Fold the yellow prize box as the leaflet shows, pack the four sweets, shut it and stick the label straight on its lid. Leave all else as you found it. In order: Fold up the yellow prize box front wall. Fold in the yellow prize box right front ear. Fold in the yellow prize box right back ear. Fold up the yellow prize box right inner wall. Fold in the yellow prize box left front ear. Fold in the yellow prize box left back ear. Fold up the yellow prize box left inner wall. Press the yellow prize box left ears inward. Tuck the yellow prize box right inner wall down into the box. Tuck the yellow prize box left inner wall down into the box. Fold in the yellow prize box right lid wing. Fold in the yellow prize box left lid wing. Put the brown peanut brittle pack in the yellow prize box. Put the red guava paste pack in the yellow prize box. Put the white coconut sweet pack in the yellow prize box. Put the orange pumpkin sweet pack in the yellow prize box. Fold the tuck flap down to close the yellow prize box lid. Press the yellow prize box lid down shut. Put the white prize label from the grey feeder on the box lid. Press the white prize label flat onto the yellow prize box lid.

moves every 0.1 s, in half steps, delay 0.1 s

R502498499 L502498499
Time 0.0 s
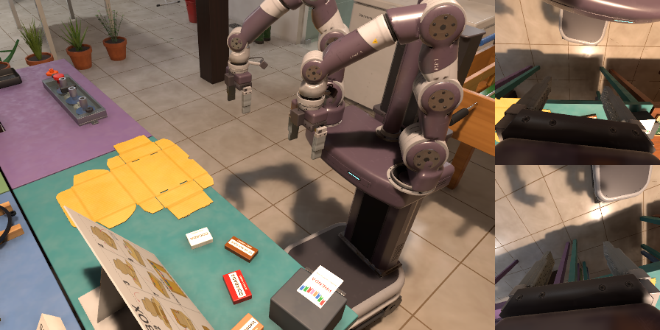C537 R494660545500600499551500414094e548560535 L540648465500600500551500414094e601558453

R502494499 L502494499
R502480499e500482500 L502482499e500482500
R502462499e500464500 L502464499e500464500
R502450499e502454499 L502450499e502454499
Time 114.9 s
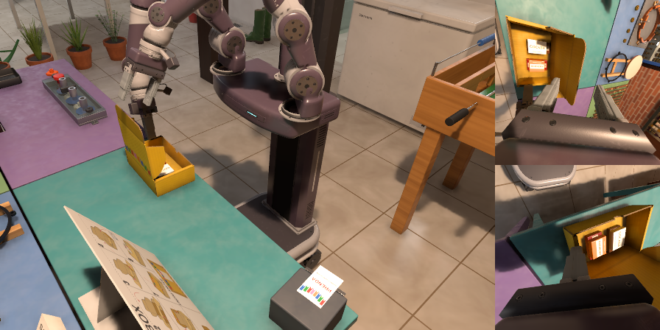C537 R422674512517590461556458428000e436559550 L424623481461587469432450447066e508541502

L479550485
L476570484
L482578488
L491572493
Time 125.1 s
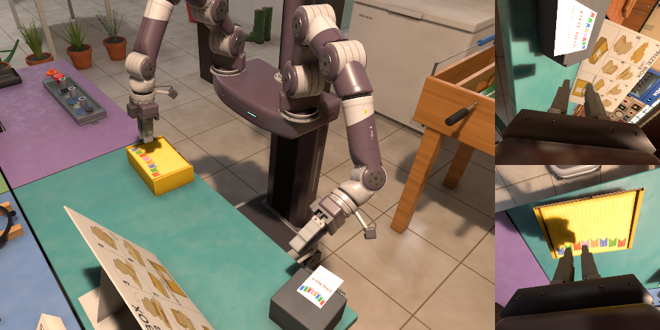C537 R425661491493600495561500421018e455553534 L535663386429547447471413461030e560586461

L611500507475486502500
L592508510479488502500
L567514512483492500500
L535512507
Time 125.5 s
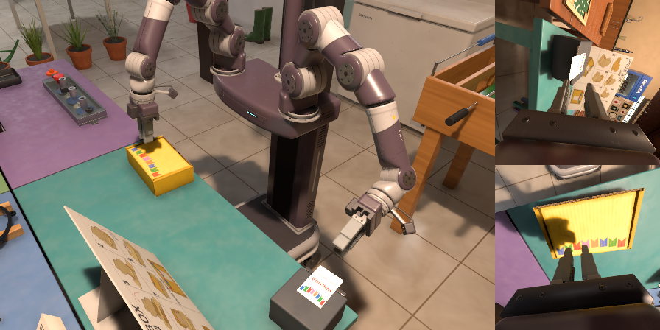C537 R425661492493600495561500421018e455553534 L557664388434535434476406475030e570592463

hold
L501498502500498500500
L499498503
hold
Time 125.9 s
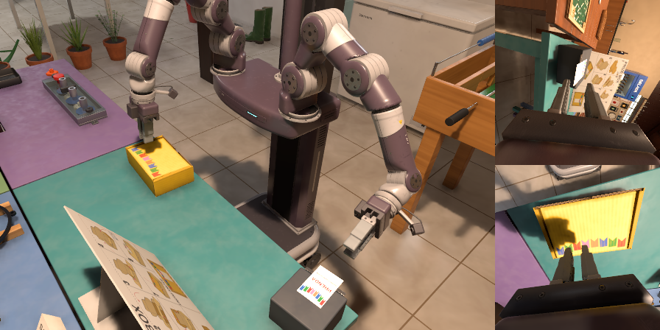C537 R425661492493600495561500421018e455553534 L559665388434534433476406475030e571593463

hold
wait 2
L500496504
hold
hold
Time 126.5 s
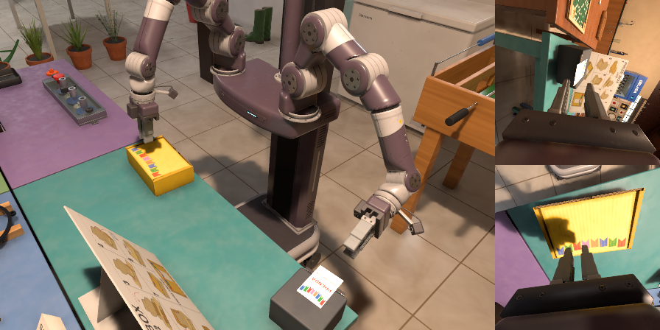C537 R425661492493600495561500421018e455553534 L559665388434534433476406475030e571592464

hold
L474510478492496507500
L452522455486494512500
L447526448486496512500
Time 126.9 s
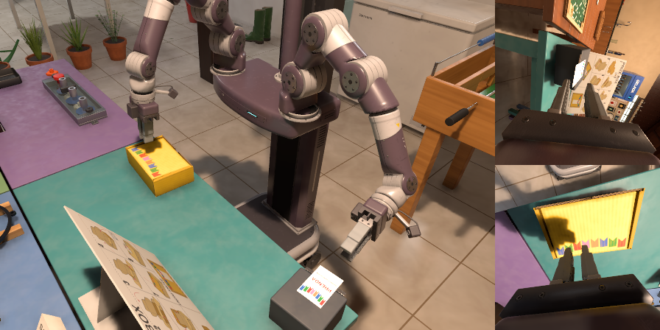C537 R425661492493600494561500421018e455553534 L552668382434527430482404481030e569597460

L456520455487498512500
L469512471
L483504485
L494498496
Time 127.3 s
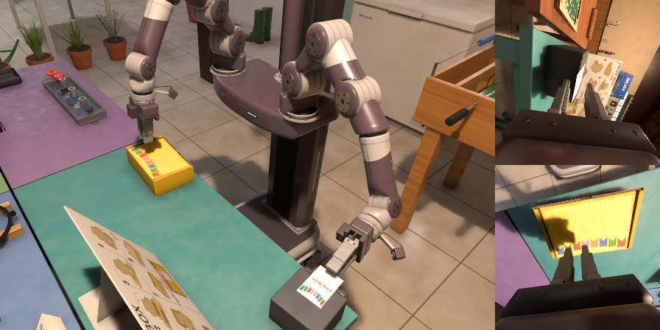C537 R425661491493600495561500421018e455553534 L547671376433521428486402484030e567604456

L498498501
hold
L501498502500500500470
hold
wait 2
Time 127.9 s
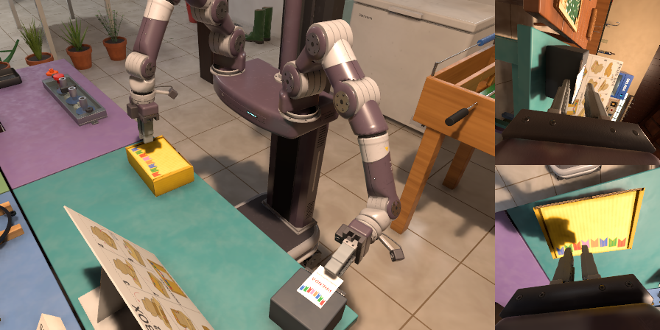C537 R425661491493600495561500421018e455553534 L547671376434521428486402484030e567604455

hold
hold
L499498503
hold
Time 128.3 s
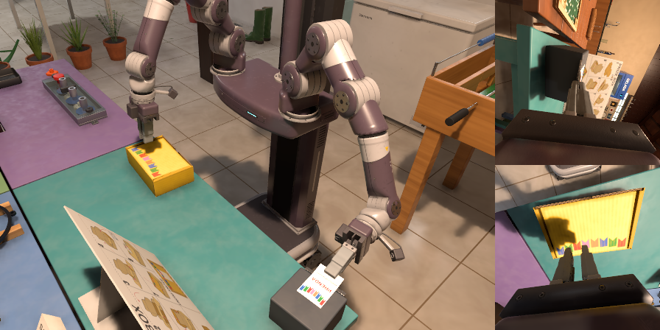C537 R425661492493600495561500421018e455553534 L547670376434521428486402485000e567604455

L499498503
L501490504
L502478506
L507462512501500497500
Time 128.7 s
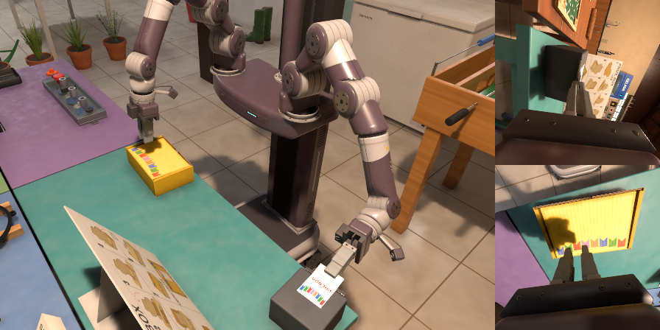C537 R425661491493600495561500421018e455553534 L547670376434521428486402484000e566602456

L513450516504500494500
L516446519506500493500
L519448520507500495500
L512466514505500496500
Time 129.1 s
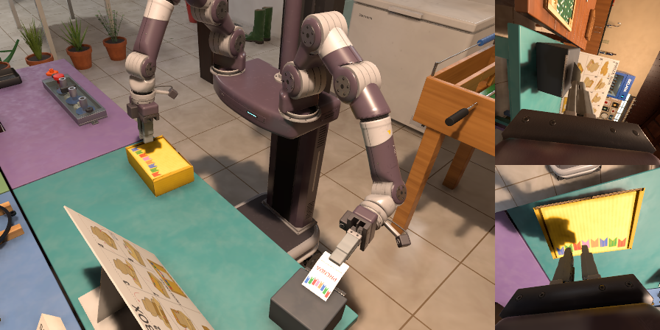C537 R425661492493600495561500421018e455553534 L550660379435526429482403481000e566591461

hold
hold
hold
R491498516 L476496516502502499500
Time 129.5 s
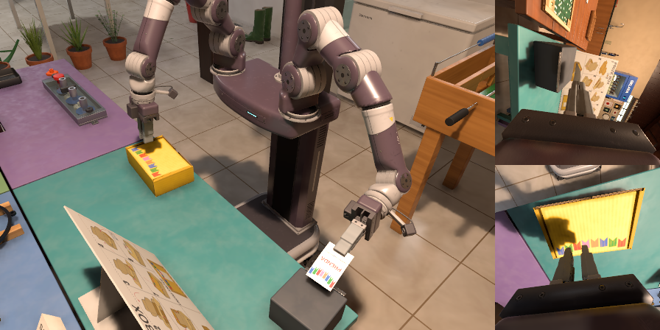C537 R425661491493600495561500421018e455553534 L551657380435528429481404480000e566590462

R482498531500502500500e499496507 L451494533503504497500e479470506
R473500545e496496510 L424490548503506497500e470456510
R470500553500502500500e493496514 L411490557503506497500e462452513
R472498548500502500500e491494516 L407492563503506497500e459454516
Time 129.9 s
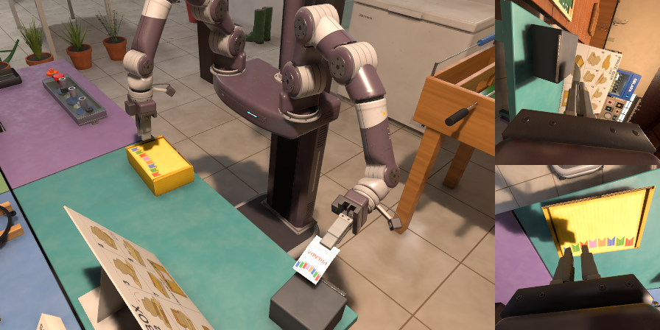C537 R421661498493600495561500420018e452552538 L539656387434531431479405478000e559582464

R479498539500504500500e494496513 L408494565503508497500e459456516
R489496522500502500500e494498513 L408494567503508497500e460458512
R497498510e498500505 L407494570503506497500e459458506
Re500500500 L410494571503506497500e458458502
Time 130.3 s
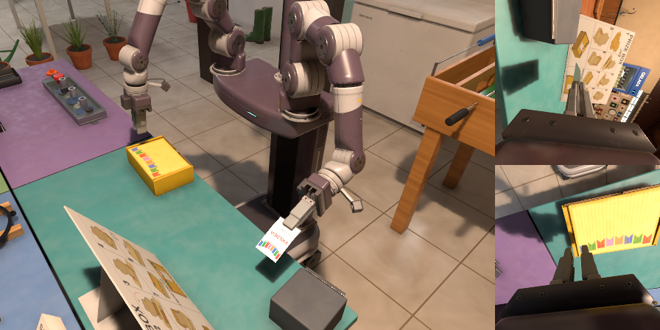C537 R417661504493600495559500420018e451551541 L520656400433534435475406477000e550572467

Re501500502 L411496573505508496500e456464498
Re501502504 L411496574503508497500e451468496
Re501502504 L414496576503506497500e446474494
Re501500504 L417498577503506497500e438478497
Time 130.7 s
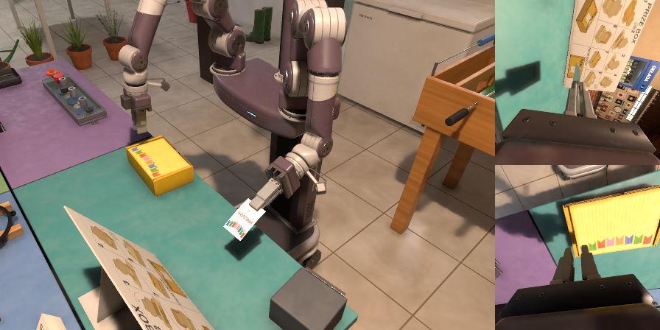C537 R417661504493600495559500420018e451552541 L501655415431538438471408475000e540565467

L417498578503508497500e433484510
Re497498499 L418498580504508499500e427488516
Re500500500 L421498581504506499500e423490529
L421502583503506497500
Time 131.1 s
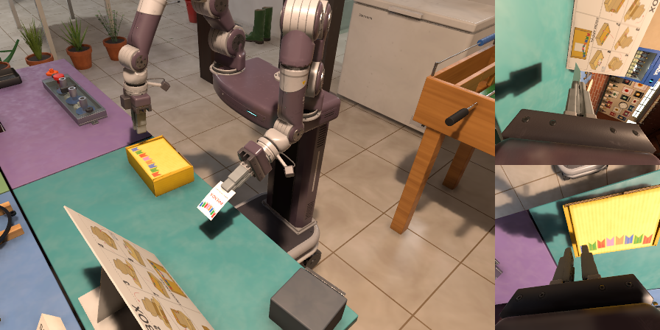C537 R417661504493600495559500420018e451552541 L484655431430542442468409473000e525562471

L423500583503506497500
L427502586
L427502586
L427504586500502500500
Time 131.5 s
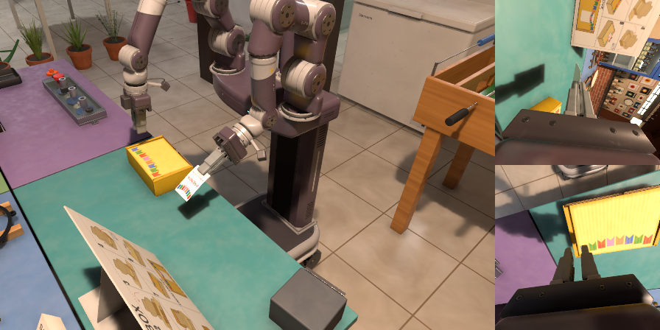C537 R417661504493600495559500420018e451552541 L465656450430544444465410473000e510562485

L429504587
L433504590
L433506591
L434508593
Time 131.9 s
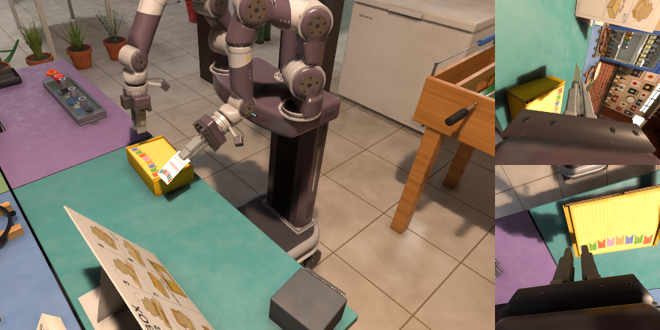C537 R417661504493600495559500420018e451552541 L450657469429544444465410473000e501564502

L436508593
L436510593
L440514587
L451514571
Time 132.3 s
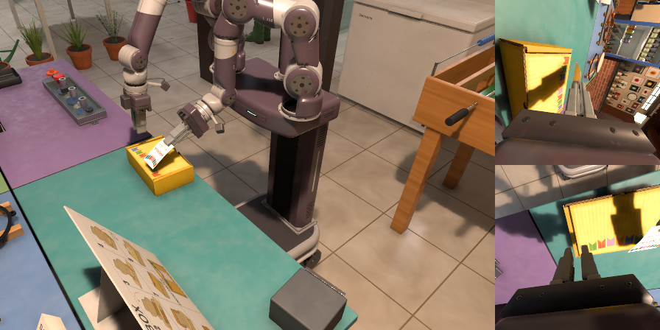C537 R417661504493600495559500420018e451552541 L438660486429544444465410473000e495568517

L464510551
L481506527
hold
hold
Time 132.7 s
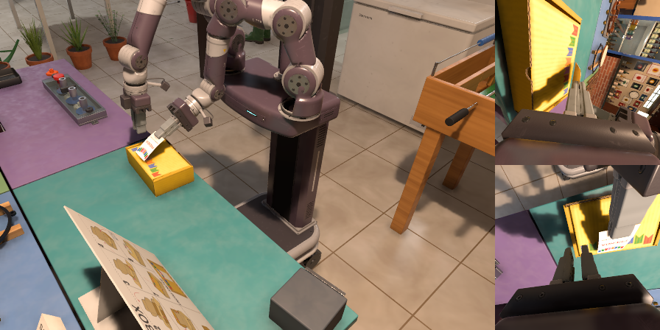C537 R417661505493600495559500420018e451552541 L432662495429544445465410473000e492570521

hold
hold
hold
L503498497
hold
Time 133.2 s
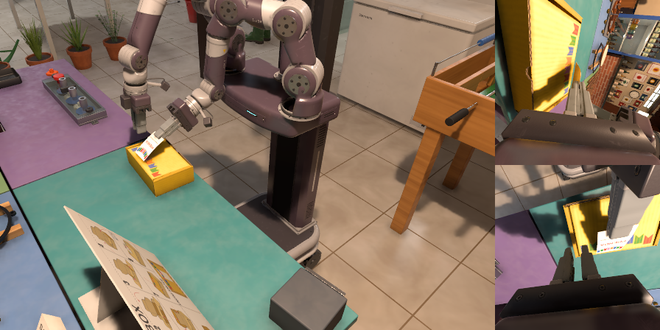C537 R417661505493600495559500420018e451552541 L432662495429544445465410473000e492570521

hold
hold
R512500476501500497500 L509502501504504494500
R521502451503500497500 L513508501507508491500
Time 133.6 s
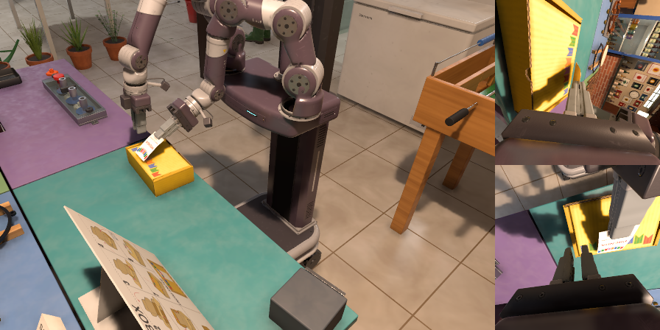C537 R417661503494600495559500420018e451552540 L432662495429546446463411472000e493569520

R527510433505500496500 L519526505506506493500
R528518431504500494500 L521540509503502497500
R523532445502500495500 L514536509
R516542464500502496500 L509524505
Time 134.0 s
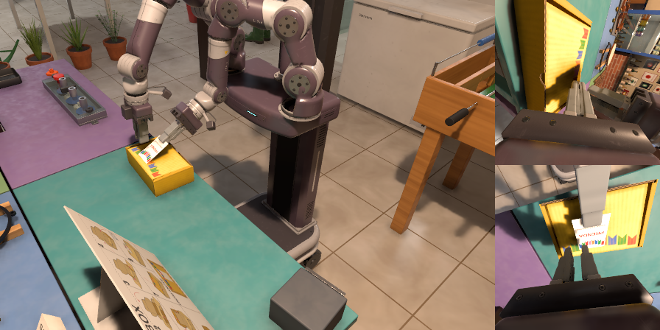C537 R422665489497600499559501420018e451559531 L436669496430550449460413471000e491573521

R510544481
R504540494499500498500
R503532501 L501498502
R501522502
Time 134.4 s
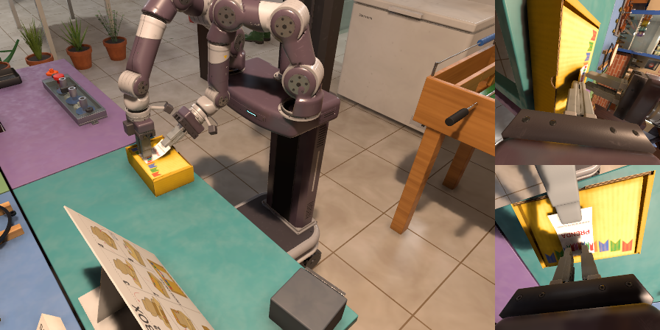C537 R423674487499600499559500419018e449565526 L436670496430550449459413471000e491574522

R501512502
hold
hold
L503496501500500500512
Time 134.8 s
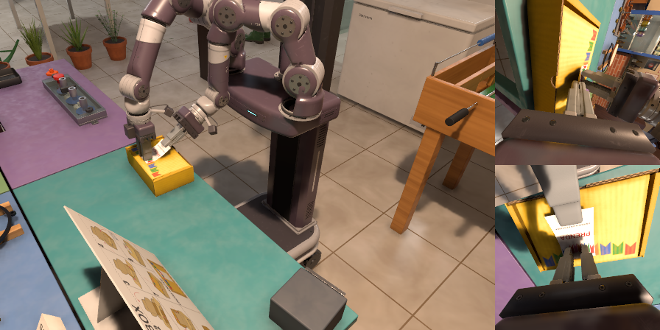C537 R423674487499600498559499419018e449565526 L436670496430550449460413471000e491574521

L503494503499500498500
L510492509503500492500
L518492512508498488500
L523490510511498485500
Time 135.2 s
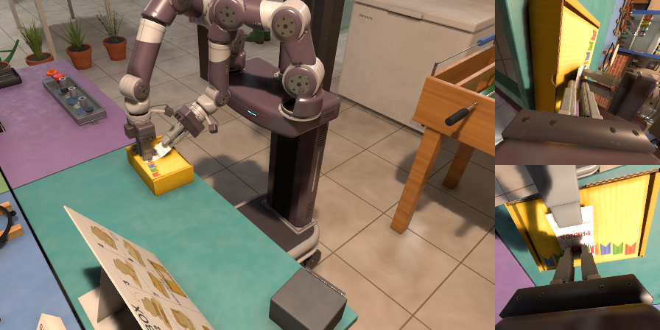C537 R423674487499600498559499419018e449565526 L438669498432554451456416468012e493571522

R503508503 L526488505511500485500
R504498505 L536486477508500488500
R509486507 L549484446506500493500
R527486519 L562482423505500496500
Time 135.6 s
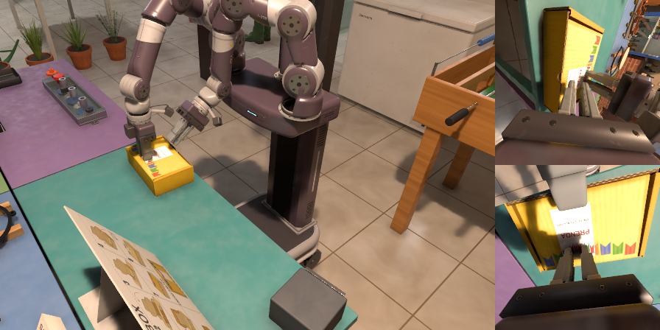C537 R424674487499600498559499419018e450564527 L444667495437562454449422464012e498563516

R542494530 L570480416502498495500
R534508525 L571478413502498495500
R514514509 L568478412502498495540
R503512501e499508496 L567480410502500495540e536468429
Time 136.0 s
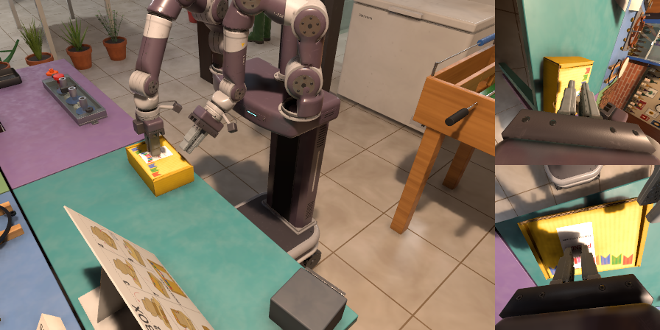C537 R430675492499600499559500419018e452562528 L459662475439566456446425461030e508556502

Re499504498 L566480413502500495530e534470430
R503494503 L556482426503498497500
R509484507 L543484442503498497500
R525486520 L526490468
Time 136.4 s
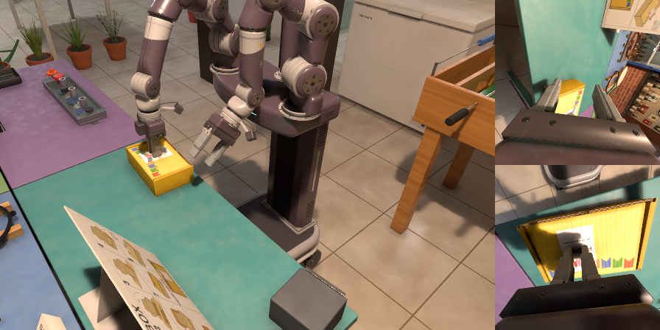C537 R430674492499600499559500419018e453561529 L470659461441569458444428459060e516551490

R541496531
R531508524 L502498499
R513516510
hold
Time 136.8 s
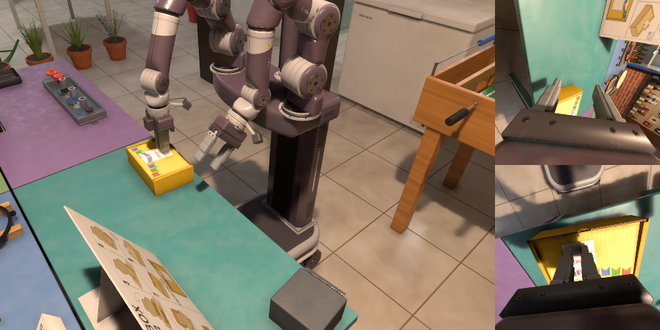C537 R436675496499600499559500419018e456559529 L472658458442569458444428459060e517550489

hold
R500488500
R499472503
R494452517499500503500
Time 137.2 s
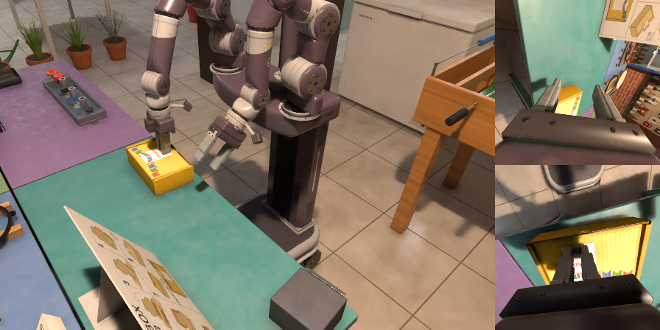C537 R436673496499600499559500419018e456558531 L472658458442569458444428459060e517550489

R488440535498500505540
R480440551498500505540
R473448561497500503533
R467456567497500503500
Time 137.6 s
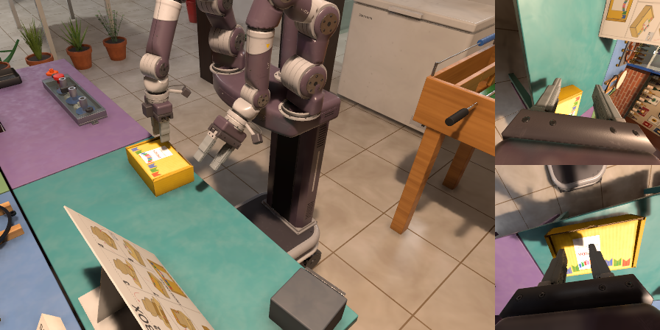C537 R433662504496600497559500419060e458549542 L472658458442569458444428459060e517550489

R467462569498500505500
R471470563498500505500
R479478549498500505500
R488488529
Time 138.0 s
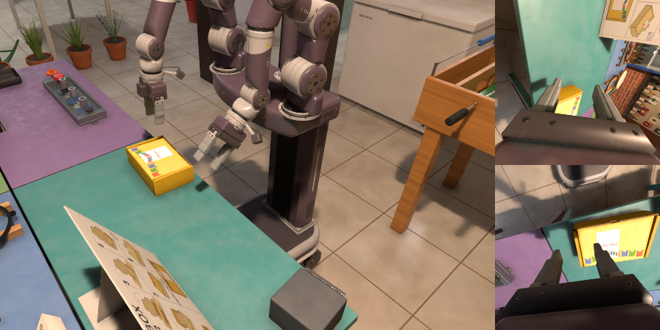C537 R426655517493600494559499419060e460543553 L472658458442569458444428459060e517550489

hold
hold
hold
hold
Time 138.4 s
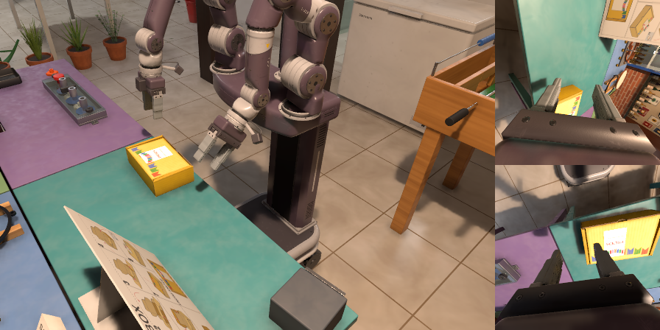C537 R425654519492599494559500419060e460543554 L472658458442569458444428459060e517550489

hold
L500500504
hold
hold
hold
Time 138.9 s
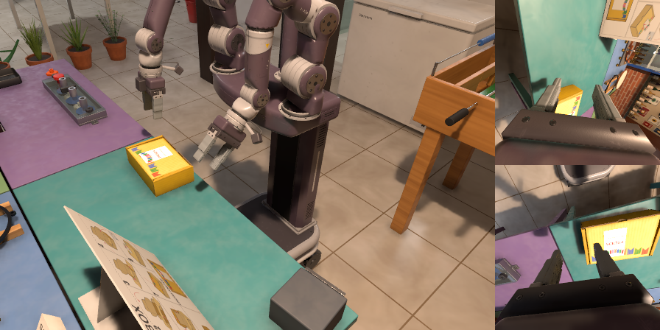C537 R425654519492599494559500419060e460543554 L472658458442569458444428459060e517550489

hold
hold
hold
hold
